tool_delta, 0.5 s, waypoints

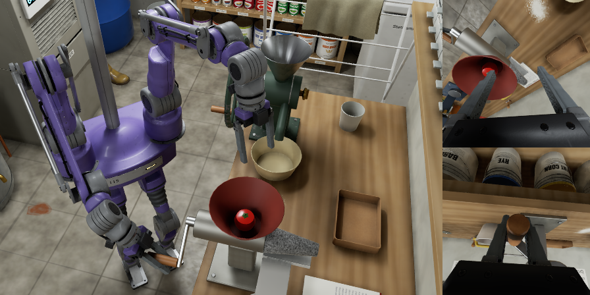R -147 1111 572, 63 76 -17, 25 0 97, 26. L 98 814 740, 15 97 -21, 81 0 59, 79. Camera 1193, 0 74 68, 100 0 0

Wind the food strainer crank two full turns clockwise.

R527624529500501501494 L500501500
